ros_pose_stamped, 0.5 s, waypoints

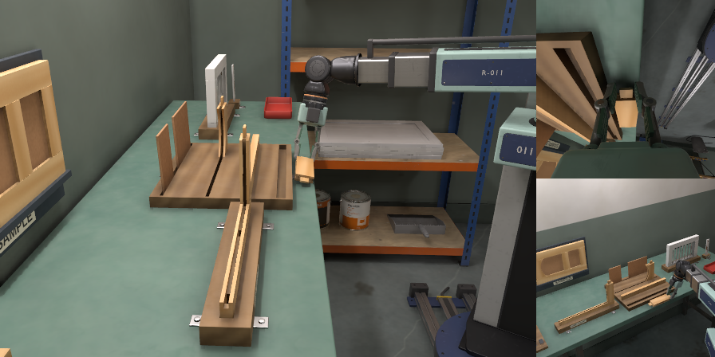R 242 -583 -4, 29 -1 -96, -48 86 -16, 30. Base. Camera 1361 23 441, -78 -50 -38, -54 84 0
pose: {position: {x: 0.2418, y: -0.5830, z: -0.0042}, orientation: {x: -0.259, y: 0.955, z: -0.044, w: 0.141}}
gripper: {position: 0.0297}
base: {forward: 0.0000, left: 0.0000, turn_left: 0.000}

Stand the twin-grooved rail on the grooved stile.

pose: {position: {x: 0.2418, y: -0.5830, z: -0.0044}, orientation: {x: -0.259, y: 0.955, z: -0.045, w: 0.141}}
gripper: {position: 0.0000}
